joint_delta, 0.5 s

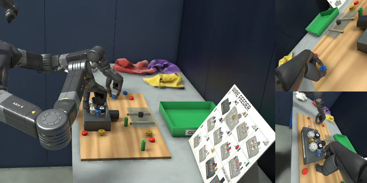R joints 91 43 -67 121 77 -75 26, 452 -68 118, 0 0 -100, 64 77 0, 21, tips 15 22 124, 15 72 126, 7 44 73, -10 40 66, -21 39 60. L joints 62 49 -40 98 59 -75 14, 585 268 34, 0 0 -100, -94 34 0, 6, tips 15 -31 125, 16 -61 126, 6 -45 63, -10 -42 56, -22 -42 51. Torso joints 180. Base. Camera 340 -1445 762, 19 91 -38, 98 -18 8

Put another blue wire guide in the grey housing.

R495477450635299280999501t500500500i500500500m500500501r500500500l500500500 L504499501499502496499494t502481494i503519493m500500500r500500501l501501501 B500500500
